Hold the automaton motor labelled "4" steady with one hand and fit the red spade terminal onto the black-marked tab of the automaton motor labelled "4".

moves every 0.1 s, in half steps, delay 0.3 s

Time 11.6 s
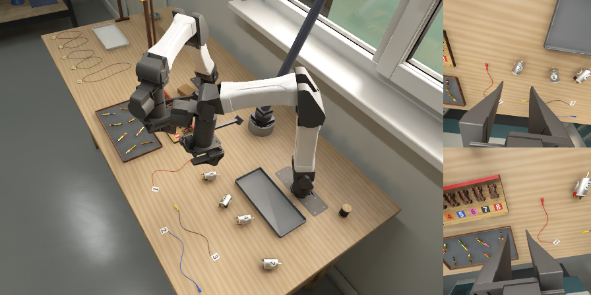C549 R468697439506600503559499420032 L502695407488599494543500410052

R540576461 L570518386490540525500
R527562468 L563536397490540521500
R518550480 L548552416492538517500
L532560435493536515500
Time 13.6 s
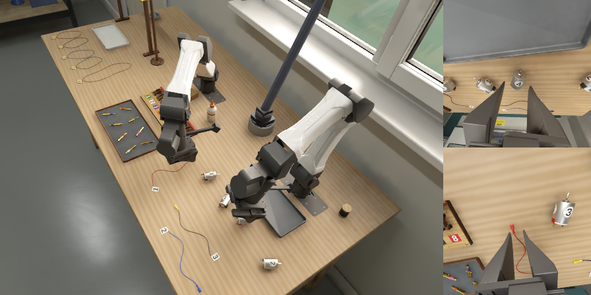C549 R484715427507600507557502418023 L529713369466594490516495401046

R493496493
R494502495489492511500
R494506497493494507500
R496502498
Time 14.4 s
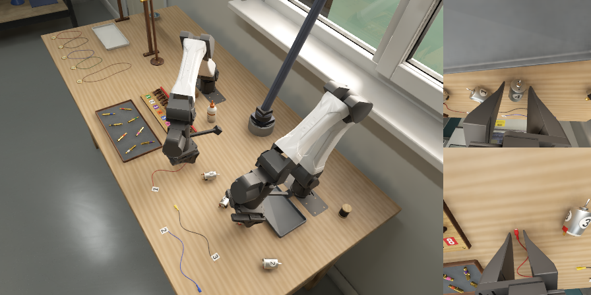C549 R483720428499600503561503421023 L529718369465593489516494401046

R498492500496496504477 L504508498500500498460
L504508498500500498460
L504508498500500498464
hold
hold
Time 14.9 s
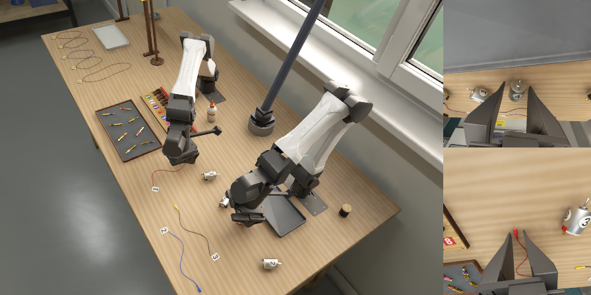C549 R483720428499600503561503421006 L529718369465593489516494401027

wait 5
R500464500496496502500 L504482498
R502440500492498499500 L502454500
R504420498483500488500 L497418514506498499500
R505406492472502477500 L487386529510494503500
R507400485461504468500 L475384558519486510500
R508406483455506460500 L473404596533480509500
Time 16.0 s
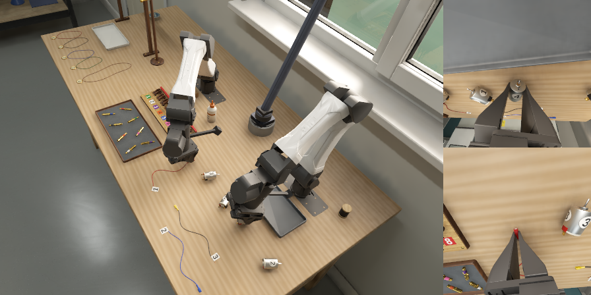C549 R483719429499600503561503421006 L530717369467594490516495401027

R510422483456508456500 L477438628547474508500
R516432477456506454500 L477462645556468507500
R519436466452504452500 L471470648558464507500
R522434456450504451500 L461466647557462511500
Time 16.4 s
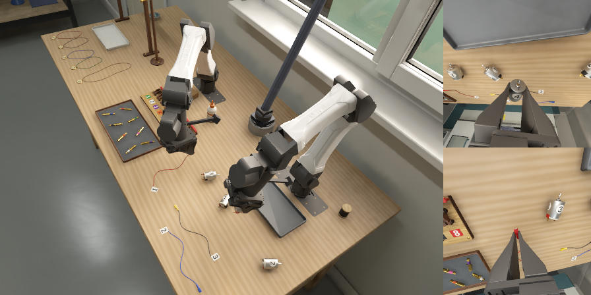C549 R482706428510599488558484420006 L524701374461592493518500402027

R521434446448504453500 L455464645557460513500
R522436438446504453500 L453464640555460515500
R526442434446506453500 L453466626551462515500
R534446435448508453500 L456472613545466514500
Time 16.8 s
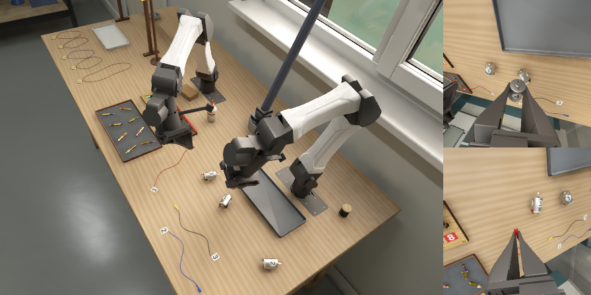C549 R483700425529591471548460422006 L521698394459591510529523407027

R545452442452508456500 L462476591535472509500
R557454449457506462500 L466480569525478508500
R560456459464504473500 L472482546
R557458469
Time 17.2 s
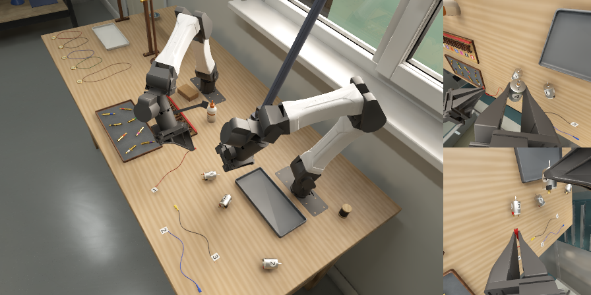C549 R486697418544577454535438430006 L516695412453585522538542418027

R546460476
hold
R513470489
hold
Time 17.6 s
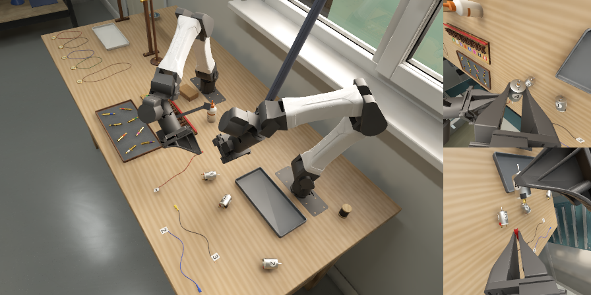C549 R493695414552565445525426437006 L513693419450583526542549424027

hold
hold
hold
hold
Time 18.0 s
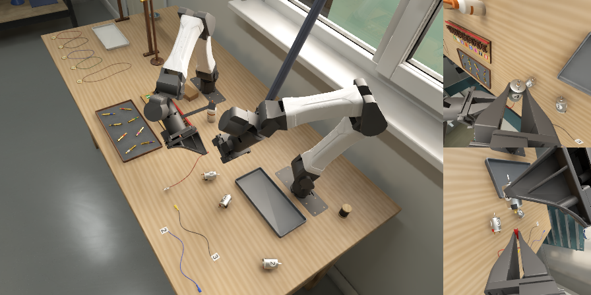C549 R495694412552563442525424440006 L513693419450583526544550425027

hold
hold
hold
R516482503496498496500 L490496501502492502500
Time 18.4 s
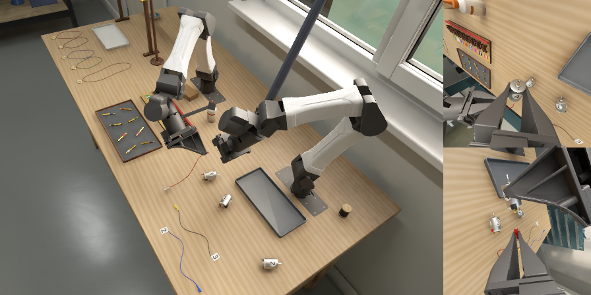C549 R495694412552563442524424440006 L513693419450583526544550425027

R522484502496496496500 L490494501504486500500
R530484503497494494500
R534484503 L490494501
R536484503497492494500
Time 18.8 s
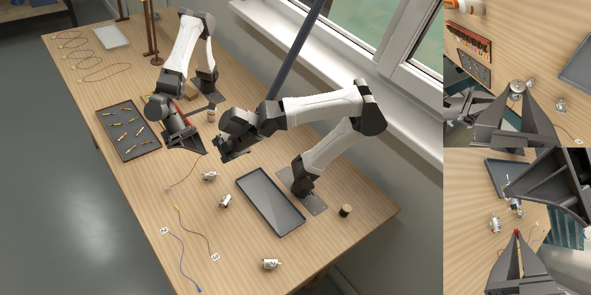C549 R495694412552563442524424440006 L513693419450583525544550425027

R534484503
R526484502497494494500
R520484502
hold
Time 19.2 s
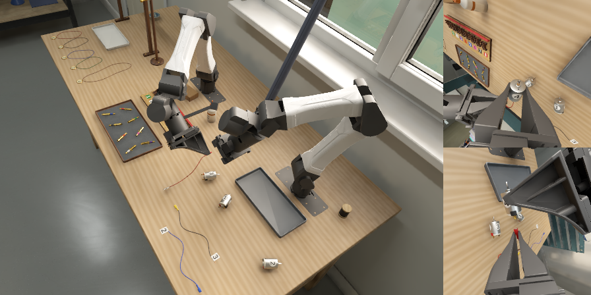C549 R499694412554562443525424440006 L512693419450583524548550428027

hold
hold
hold
hold
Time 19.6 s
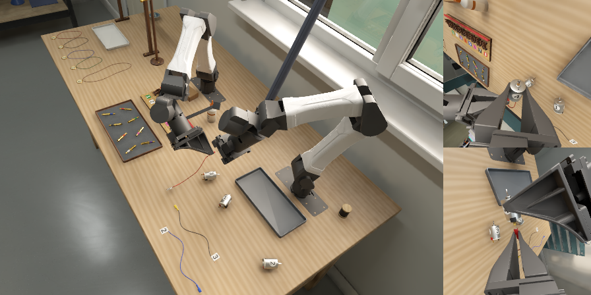C549 R500693412555562444525424440006 L512693419450583524548550428027

R512486501496498498500 L492496499500496504500
R514486501
R514486501496496500500 L492496497
L492496499500496504500
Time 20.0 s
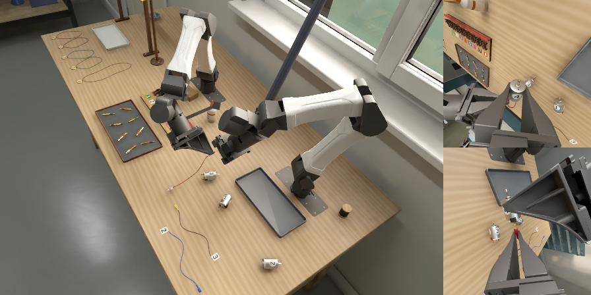C549 R500693412555562444525424440006 L512693419450583524548550428027

hold
L492496499
hold
hold
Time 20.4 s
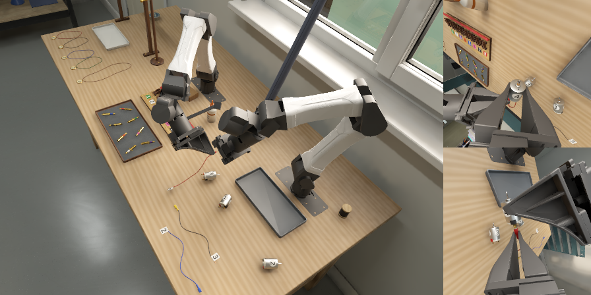C549 R501693412556562445525424441006 L512693419450583524549550429027

hold
R506486501494496499500 L492494501502496504500
R508486503494494499500 L490492501504494504500
R515488509496492496500 L480488496501492508500
R525488516501490490500 L469484487497492514500
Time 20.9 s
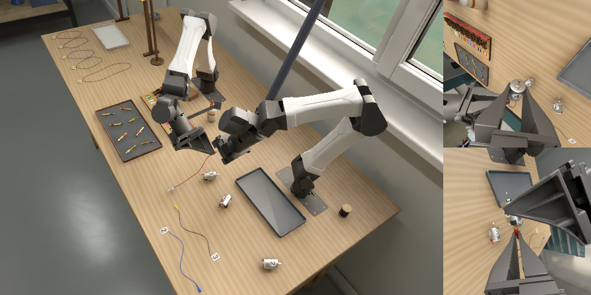C549 R501693412556562445525424441006 L512693418450583524549550429027

R540486526505486484500 L452478478492488521500
R555482535508482479500 L439470468490486527500
R557480537508482477500 L437470468489486529500
hold
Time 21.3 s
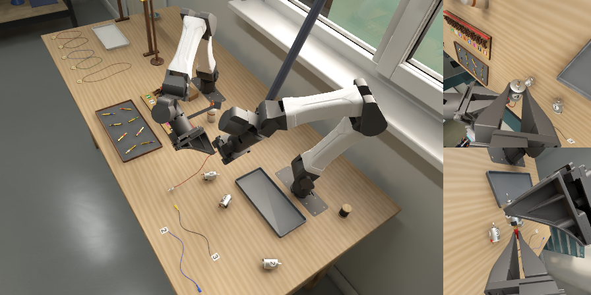C549 R502693413557561445526423441006 L512693418449583523551550430027

hold
L438468472
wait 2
R568476544510478473500 L423462463487484535500
R580472553513474467500 L410456454482482543500
R593466564513468461500 L396446445478478548500
R602460571516466457500 L385440436475476554500
R604460571516464455500 L383438435473476556500
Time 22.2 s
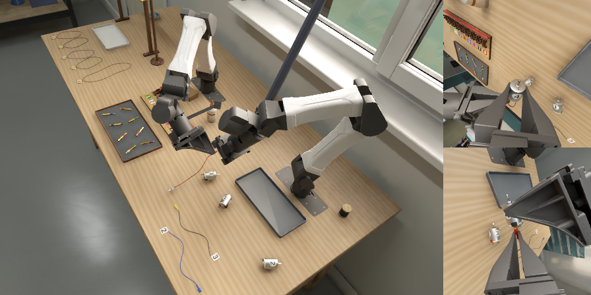C549 R502693413557561446526424441006 L511693417449583522551550430027

L383438435
hold
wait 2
R619450583519462447500 L366424422470468564500
R636440596523456440500 L348410408465462573500
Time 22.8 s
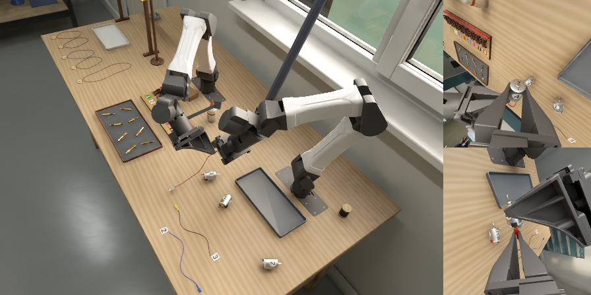C549 R502693414558562447526424441006 L511693417448583521550549429027

R651430610528452430500 L331394393463454581500
R662422619531448422500 L318378379458448589500
R662420619531448422500 L316376379458448591500
L316376379
R660418617531450422500
hold
R662416619533450421500 L314372379458448593500
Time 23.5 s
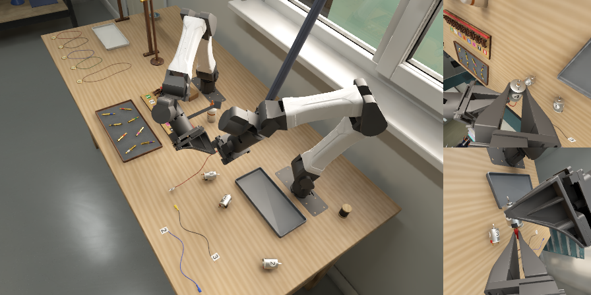C549 R503693415559562448527424441006 L511693416448583520551549429027

R673408628536446415500 L303358364455442598500
R684400639540442407500 L292342351452436606500
R686396641541442405500 L289338349450434608500
L289338349
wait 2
R694384648543440397500 L279322338448430616500
R701378656546438394500 L272308327447424622500
R703374657548438392500 L271306325447424624500
L271304325447424624500
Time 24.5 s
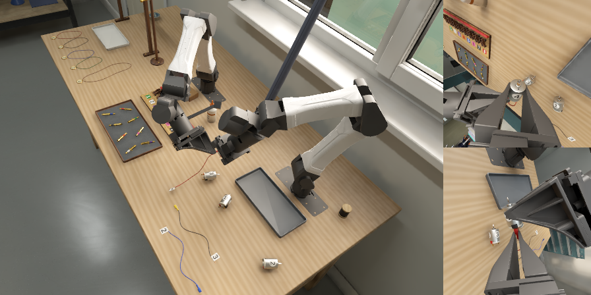C549 R504694415560562450527425440006 L510693416447583518551548429027

L270304327
hold
R500500500500500500500 L500500500500500500500
hold
hold
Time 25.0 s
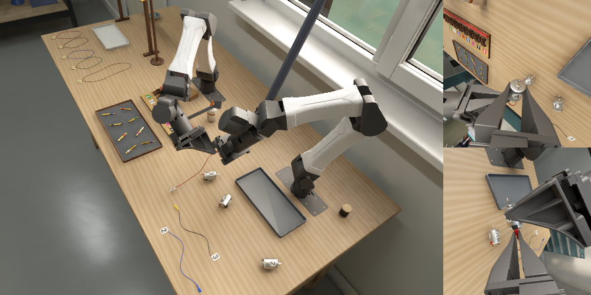C549 R504694416561562450527425440006 L510693415447583518551548429027

hold
hold
R484508495499500508500 L520510504501502490500
R469512489497506514500 L537514513506506482500
R486510503501500508500 L520510504501502490500
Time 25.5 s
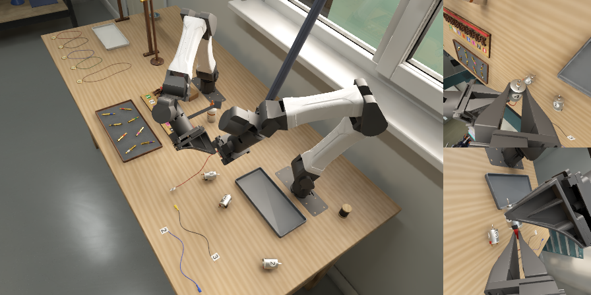C549 R503694414559561447526424440006 L511693417448583520550549429027

R510508519508492499500 L497504490494496499500
R518508524510492495500 L491502483494494501500
L489502483
hold
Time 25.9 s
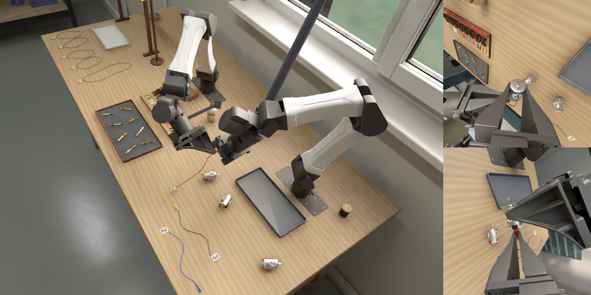C549 R502693413558560445527422443006 L511693417449583522550550429027

R514510523512494495500
hold
hold
R512508523510494495516
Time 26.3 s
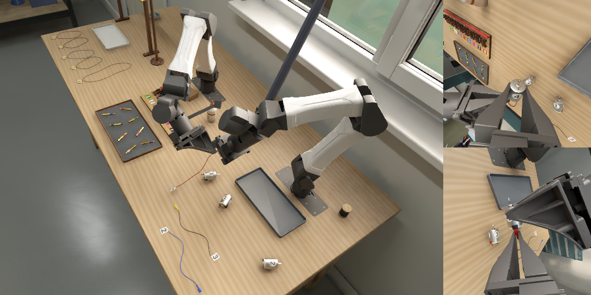C549 R503693413558561446527423443006 L511693417449583522550550429027

hold
hold
hold
R509504511
hold
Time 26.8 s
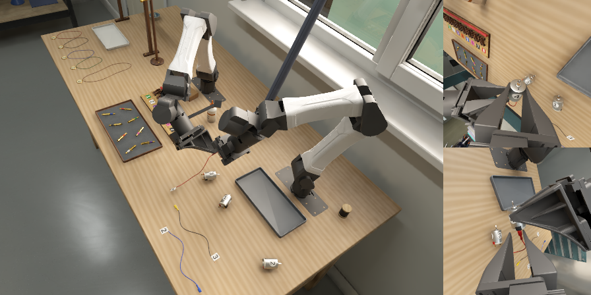C549 R503693415559562448527424441022 L511693417449583520551549429027

R507502513
R492492519
R473478530
R452466548504494498500
R432454560504492504500 L491498487494498503500
R430450564501486516500 L501500468488504501500
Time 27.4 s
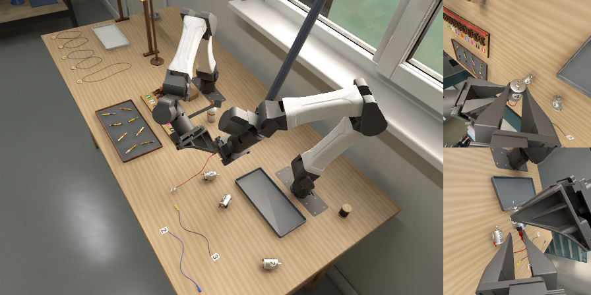C549 R502693415559562448527424441022 L511693417449583520551548429027

R440450567498480528500 L511500443480510498500
R456458570497472536500 L524500412470518495500
R459470577500470544500 L536498389463526491500
R459482579502470550500 L543496377457534488500
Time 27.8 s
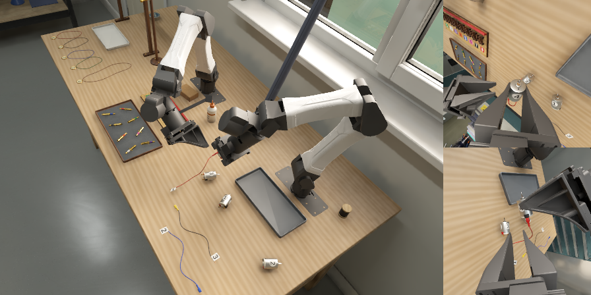C549 R492691421558565451529427438022 L511693415449584518551547428027

R455490580503470553500 L550498372455540486500
R451492580503472554500 L558502369453544484500
R449492576501472552500 L560504369451546482500
R452490566500474548500 L560510369451546482500
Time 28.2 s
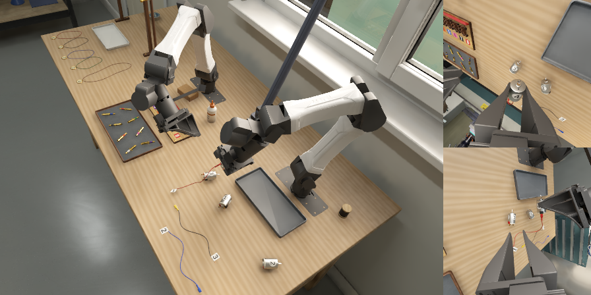C549 R487688429552574457548433443022 L515694400452587509548534419027

R457490556500478542500 L556518370449546483500
R466492541499484532500 L546542384451546484500
L537568401455542486500
R484496521501494514500 L524598430467534487500
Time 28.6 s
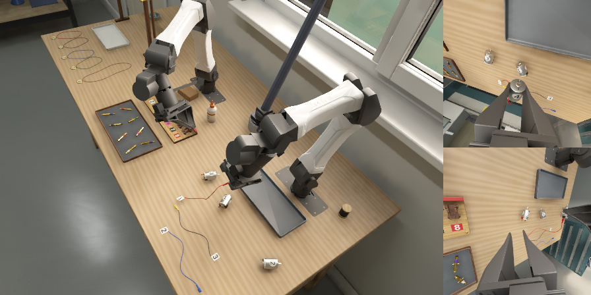C549 R482688438540584463567445449022 L523695382460592497538514408027

R489496515 L512612453
L497600466
L485582469486510505500
L478558472
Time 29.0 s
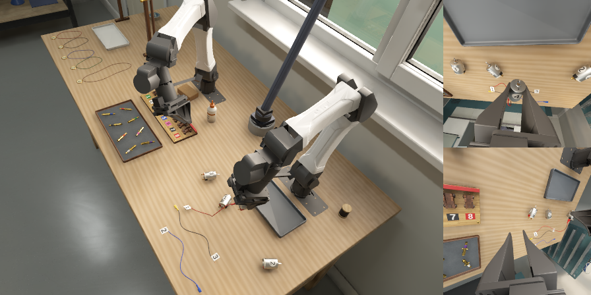C549 R479688441534587464574452453022 L530705370466593488523496403027

L478542474
hold
hold
L495516488
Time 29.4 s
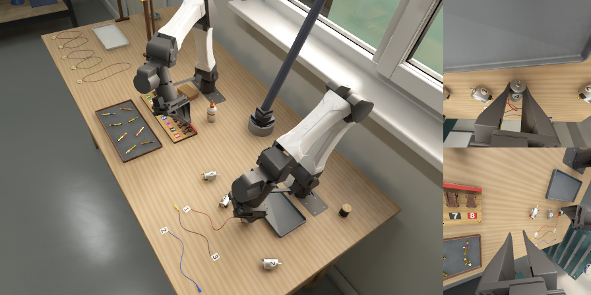C549 R479688441534587465574453453022 L531718368468594488518493402027

hold
hold
L503516492498500500510
L503516492498500500504
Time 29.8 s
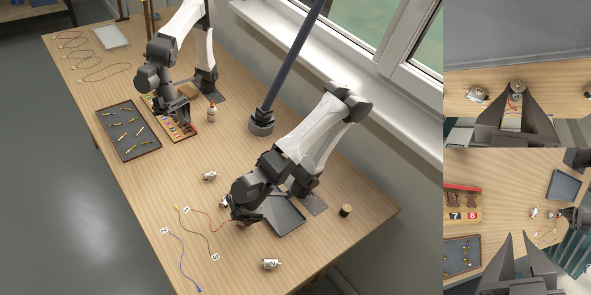C549 R479688441534587465574453453022 L529718367465592485518491402027

hold
hold
L500508496
hold
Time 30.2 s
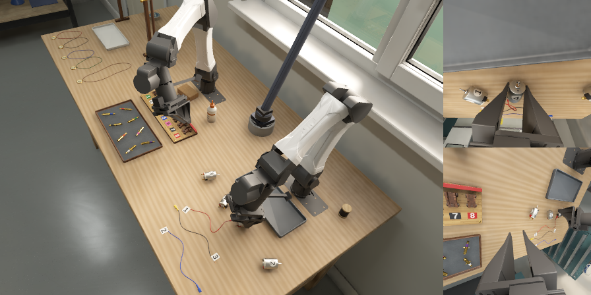C549 R479688441534587465574453453022 L529719366465592485518491402031

L504494496498500498515
L510468499
L516436503
L521400510500502500500
L519378508
L523380510
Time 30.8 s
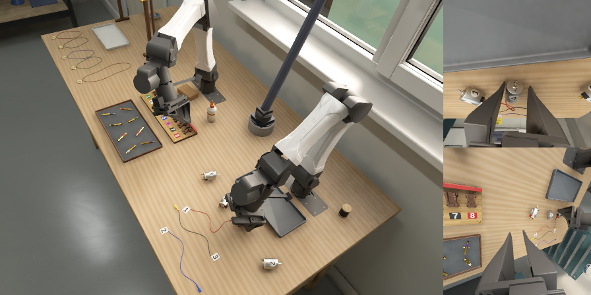C549 R479688441534587465574453453022 L530719366466593484518490402046

L531404517
L534430521
L532454521
hold
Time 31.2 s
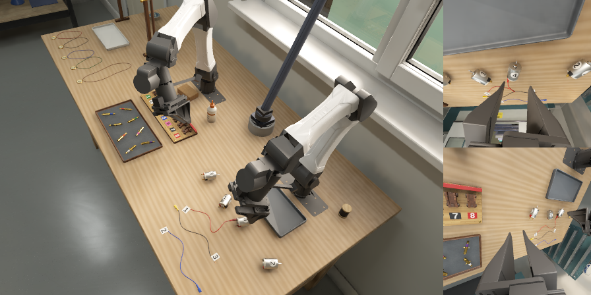C549 R479688441534587465574453453022 L529701365461590480519487403046

hold
hold
hold
hold
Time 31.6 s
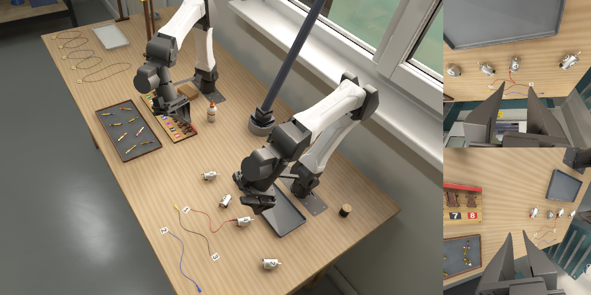C549 R479688441534587465574453453022 L533695367465592483518489402046

hold
hold
hold
hold
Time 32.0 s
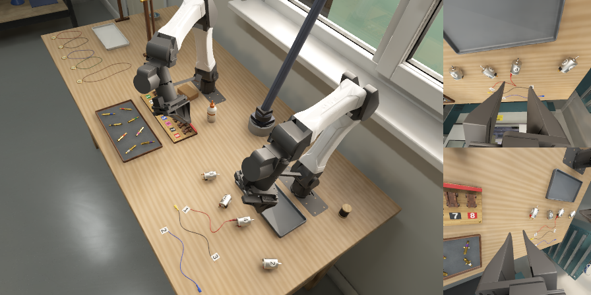C549 R479688441534587465574453453022 L534695368466593484518490402046

hold
hold
hold
hold
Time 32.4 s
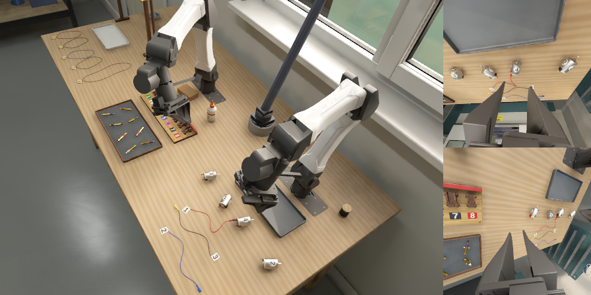C549 R479688441534587465574453453022 L534696368466593484518490402046

hold
hold
hold
hold
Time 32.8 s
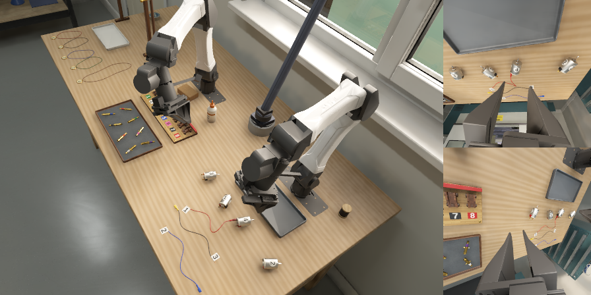C549 R479688441534587465574453453022 L534695368466593484518490402046

done
